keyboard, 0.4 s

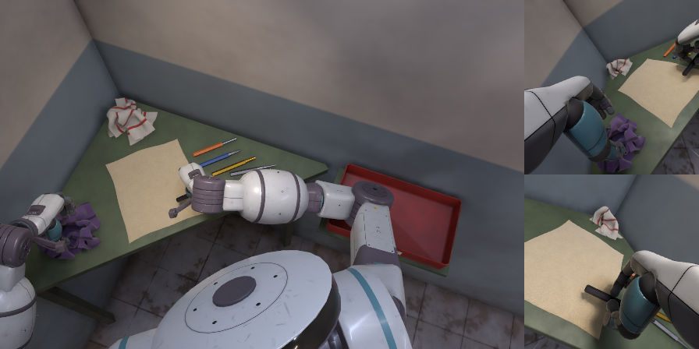R -205 1245 531, -2 100 0, -39 -1 92, 0, tips 25 43 133, 27 71 135, 9 56 79. L -509 1102 377, 0 100 0, 5 0 -100, 60, tips 21 -18 153, 30 -98 155, 6 -99 154. Base. Camera 1286, 0 90 43, 100 0 0

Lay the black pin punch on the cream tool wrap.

R> a54 s10 k1 e1 j1
